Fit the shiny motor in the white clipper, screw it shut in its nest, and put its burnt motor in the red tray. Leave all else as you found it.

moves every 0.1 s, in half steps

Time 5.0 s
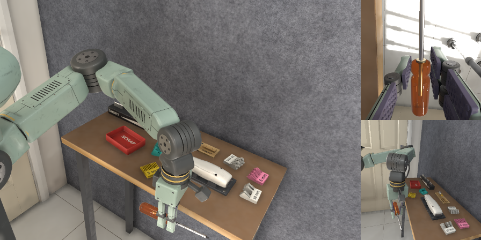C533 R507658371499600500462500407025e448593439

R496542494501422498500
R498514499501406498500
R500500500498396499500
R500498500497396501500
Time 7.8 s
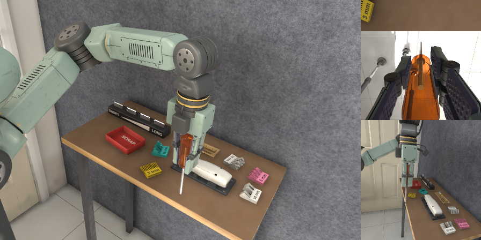C533 R513614379500600500584500446025e443574433

R500500500
hold
R519492516500524500490e514520503
R548482544497570501500
R565478559497606501500
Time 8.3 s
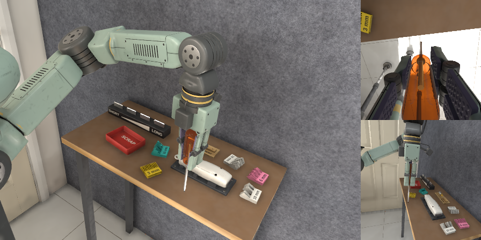C533 R517613383500600499571500429025e446578433

R558482553500618500500
R544488537503622499500e530516488
R530496526503622499500e516502490
R520500519501620498500e510502494
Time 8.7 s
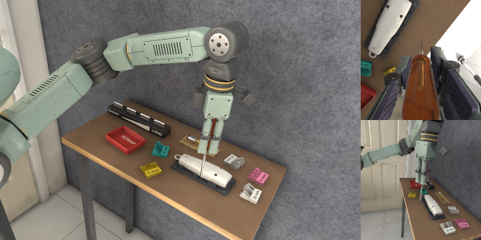C533 R526610391498600500493500400025e453582431

R517500515501620498500e505496494
R519500516500624500500e510502494
R519500516500620500500e509502495
R519500516500622500500e504500496
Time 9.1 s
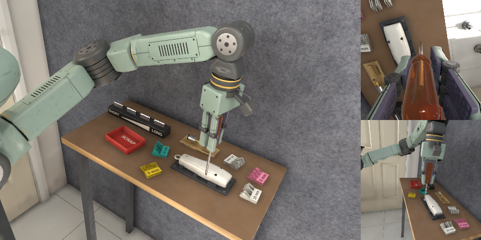C533 R530610395499600501420499440025e455583430

R517500515501622498500e506504496
R517500515501622498500e506502496
R519500516500622500500e504498496
R519500516500620500500e507502495
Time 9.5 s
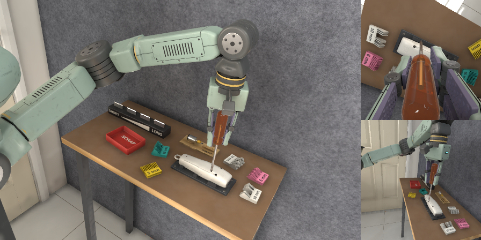C533 R534610398500600501403500522025e456582429

R517500515500620500500e511510496
R517502515500622500500e504498496
R515502514501620498500e504496496
R513504511501620498500
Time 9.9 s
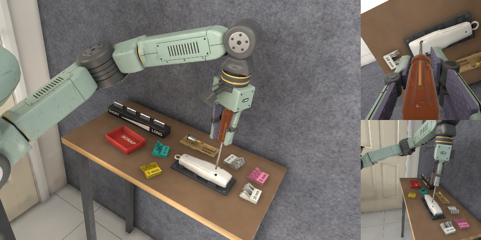C533 R537611401501600501452500588025e457583428

R508508506501620498500
R504510502500594500500
R500506500500546500500
hold
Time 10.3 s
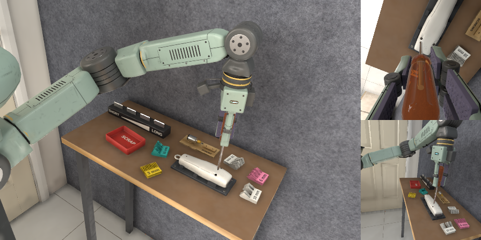C533 R539612402501600500514500599025e459586428

hold
hold
R499516502
R496532503
R496532503
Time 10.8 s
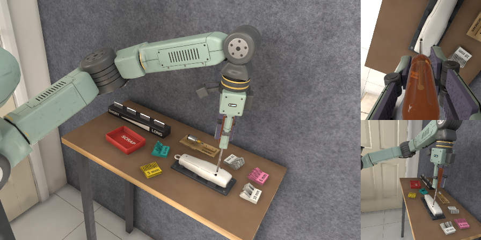C533 R538615402502600500514500599025e458588430

R499520502
R500514500500494500500
R500518500500478500500
R500516500500438500500
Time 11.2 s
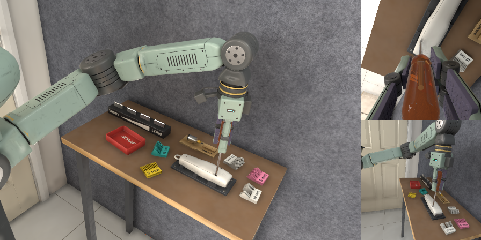C533 R538618402502600500508500600025e457589431

R502516501499400502500
R501516503499382502500
R501516503499374502500
R501516503499374502500
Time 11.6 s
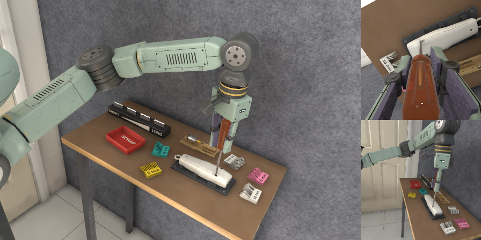C533 R538618402502600501436501577025e456586430

R502516501499374502500
R502516501499374502500
R501516503499374502500
R501516503499374502500
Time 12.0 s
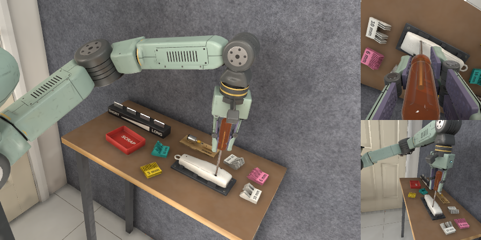C533 R538618402501600501400501500025e455582429

R501516503499372502500
R502516501499372502500
R502516501499372502500
R500516500500374500500
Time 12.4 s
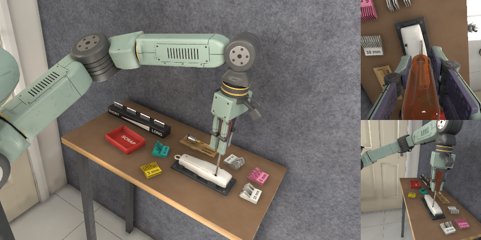C533 R538618402499600501437500423025e454577427

R500516500500372500500e499498502
R501516503499372502500e500506504
R501516503499374502500e504510504
R502516501499374502500e500508504
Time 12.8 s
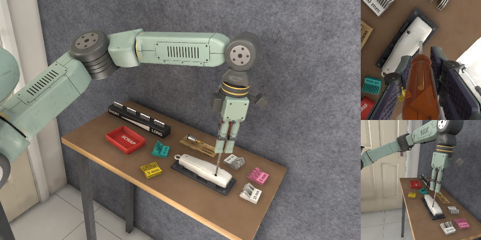C533 R538618402499600500522500402025e454576427

R502516501500376500500e498504504
R502516501499372502500e499510506
R502516501500372500500e497504505
R501516503500374500500e498510508
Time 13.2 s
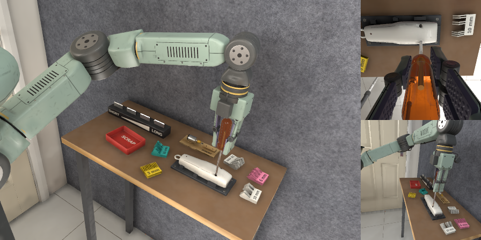C533 R538618402500600499589500454025e454576427

R501516503500372500500e495504506
R501516503499372502500e499508506
R502516501499372502500e497506505
R502516501500374500500e493494501
